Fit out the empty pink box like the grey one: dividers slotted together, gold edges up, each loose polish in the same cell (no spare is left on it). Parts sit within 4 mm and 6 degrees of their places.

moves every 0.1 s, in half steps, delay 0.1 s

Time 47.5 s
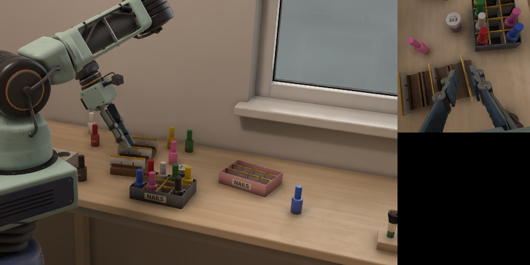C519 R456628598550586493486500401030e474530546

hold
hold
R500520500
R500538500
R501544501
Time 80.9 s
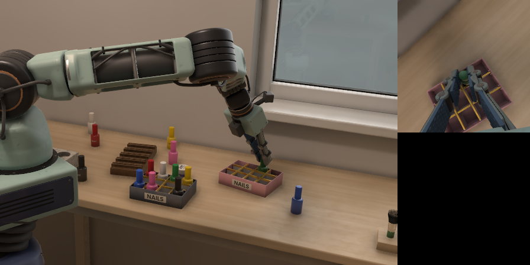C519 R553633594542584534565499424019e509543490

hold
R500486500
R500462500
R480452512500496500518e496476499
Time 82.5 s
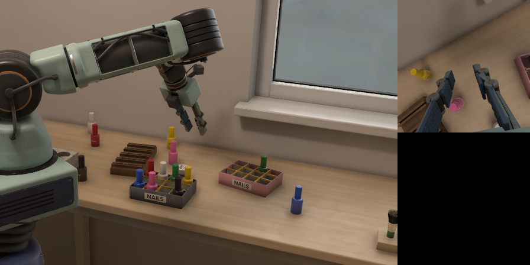C519 R501623625530584545585499447040e501537513

R406500556501484501500e472512557
R404500555501484501500e468512558
R406500556500484500500e464512560
R405500558500484500500e460512561
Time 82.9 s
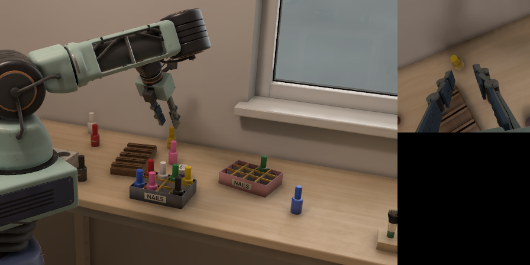C519 R481623638524584548590499457040e495539526

R405500558501484501500e458512557
R406498556501484501500e454510556
R403500556501484501500e450514557
R406500556500484500500e447518554
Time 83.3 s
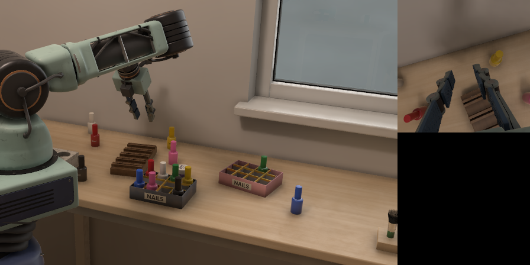C519 R460623651517585551595500468040e485542540

R405500558500484500500e441520554
R407500555501484501500e440516550
R404500555503484500500e434518550
R406500556503484500500e431518545
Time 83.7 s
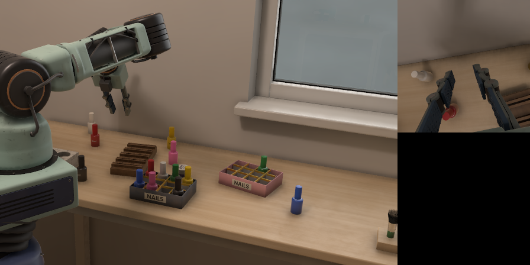C519 R439623663511585552598500480040e472546552

R409500553501484501500e430524543
R423500545500486500500
R440500536500490500500
R464502523503494500500
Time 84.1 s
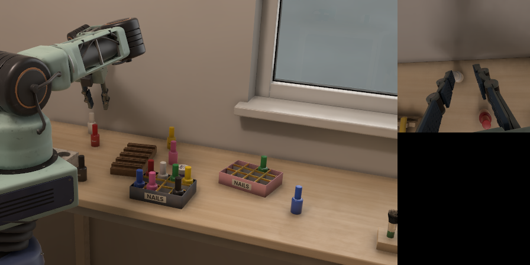C519 R420623675505585553600500491040e457550561

hold
R500498500
hold
R500500500
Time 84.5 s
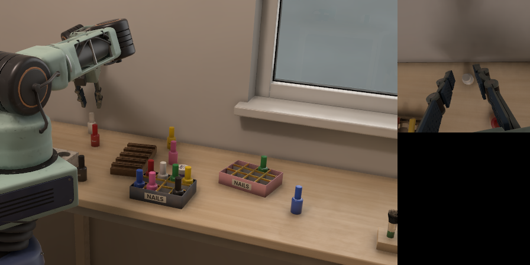C519 R415623677504584554600500493040e452551563

R501512501
R503532500
R503544500
R500546500e497530503
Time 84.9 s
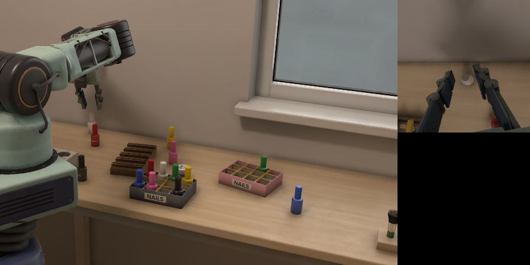C519 R416626678504584554600500493040e452552563

R500534500
hold
hold
hold
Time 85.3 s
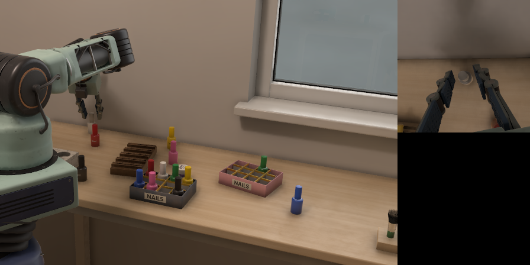C519 R416633678503584554600500493040e452557563

R500500500500500500460
hold
hold
hold
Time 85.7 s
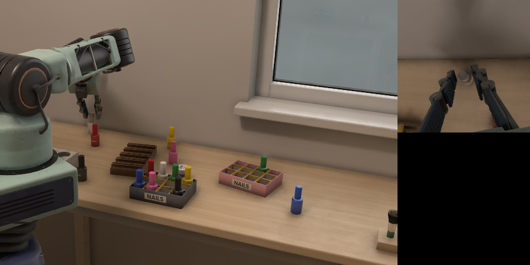C519 R416633678503584554600500493027e452557563

hold
hold
R500492500
R500476500
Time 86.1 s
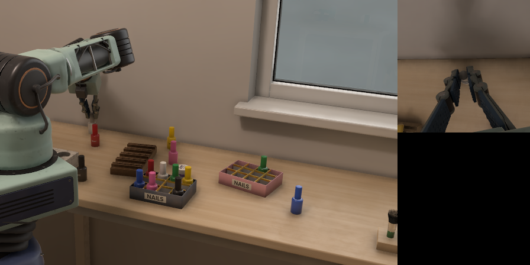C519 R416633678503584554600500493015e452557563

R500462500
R500456500
R501468501
R500484500
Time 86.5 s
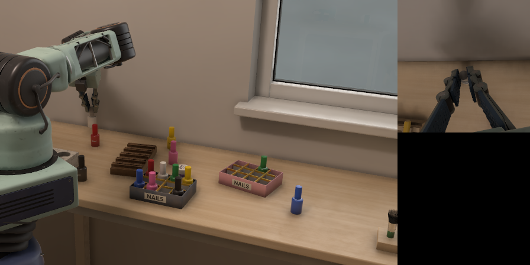C519 R416626678503584554600500493015e452553563

hold
hold
hold
R504478499500502500500
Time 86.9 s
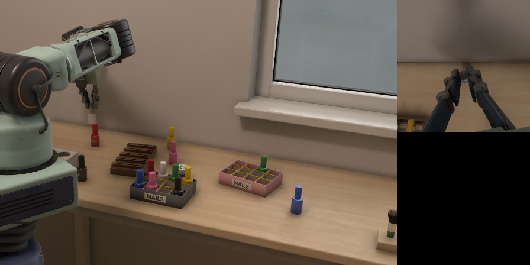C519 R416624678504584554600500493015e452551563

R513454493500504500500e514476491
R534436480500506500500e532464484
R556440465500508500500e555458470
R577450455499510501500e569464461
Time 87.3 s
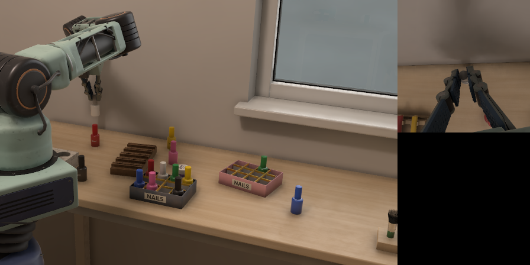C519 R421614675506584554599500490015e456547561

R586470449499510501500
R593486448499510499500
R593494445499510499500e567480445
R594498444499510501500e567488443
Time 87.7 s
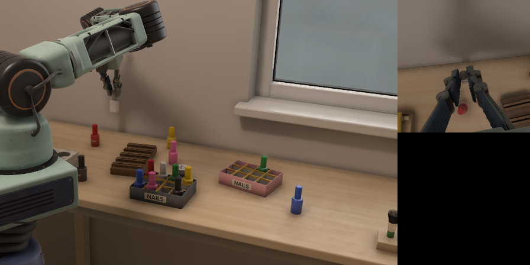C519 R439609663510584553598500482015e471539551

R593500445499510501500e562490443
R593500445500510500500e556484440
R588500447500510500500e549486441
R590500445497510500500e546494441
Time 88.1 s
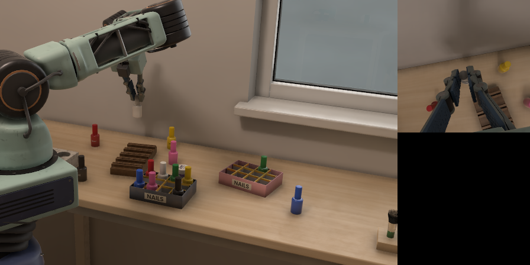C519 R459609651513584553597500475015e485536538

R593500445497510500500e543494439
R593500445500510500500e540492436
R590500445500510500500e536494437
R593498445500510500500e532494439
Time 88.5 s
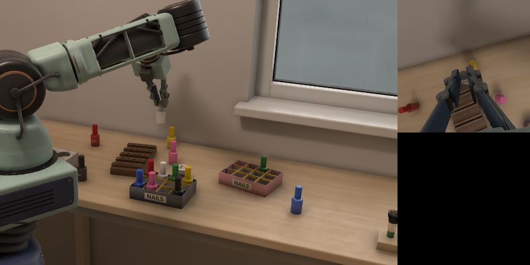C519 R479609639517584551595500468015e495534524

R591500447500510500500e528492437
R593500445499510499500e525494437
R593500445499510499500e523500439
R590500445500510500500e521502442
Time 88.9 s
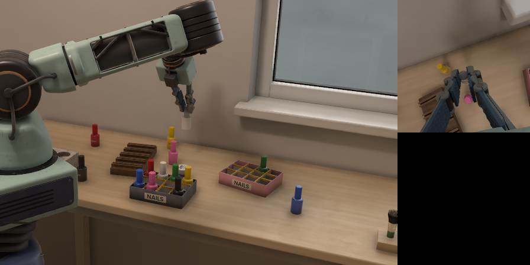C519 R499609627521584550592500461015e501533510

R593500445500510500500e518502442
R594500444500510500500e515504445
R590500445500510500500e512504448
R588500447500512500500e509504450
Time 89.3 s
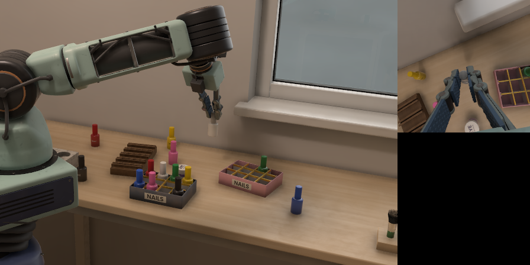C519 R519609614524584548589500454015e505534497

R590500445499512499500e508506455
R588500447499510499500e507508459
R581502451500508500500e505508463
R562512462500506500500e504510473
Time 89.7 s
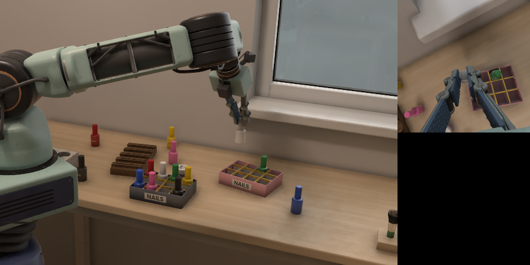C519 R538609603528584546585500448015e507535486

R538518475500506500500e504514484
R518512490e501506493
R506504497
hold
